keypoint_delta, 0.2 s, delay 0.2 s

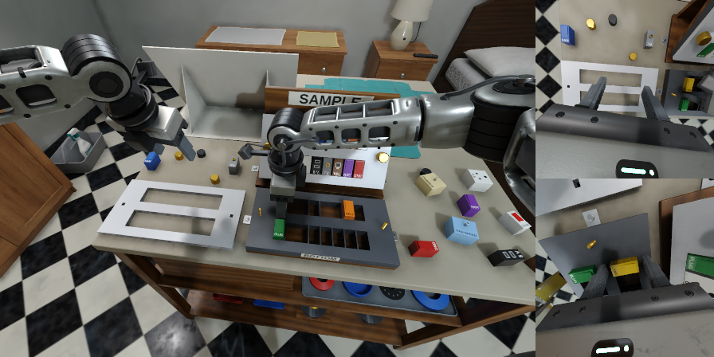R 34 463 339, 0 100 1, 12 0 99, 62. L -191 327 366, 9 94 33, 97 0 -26, 62. Base. Head -8 48. Camera 506, 0 75 66, 100 0 0

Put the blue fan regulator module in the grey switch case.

R506486500499500496501500505 B500500500
